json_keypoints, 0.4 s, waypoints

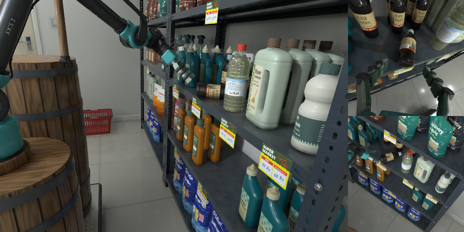R -5 691 957, 37 65 -67, 87 -49 0, 96. Camera 937 311 1130, -89 29 -34, 29 95 4
{"arm": {"points": [-49.1, 613.1, 1036.9, -55.1, 719.3, 956.7, 45.3, 662.2, 956.8]}}

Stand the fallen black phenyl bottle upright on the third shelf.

{"arm": {"points": [1.6, 727.4, 1028.4, -14.0, 794.3, 914.3, 85.6, 736.9, 925.5]}}
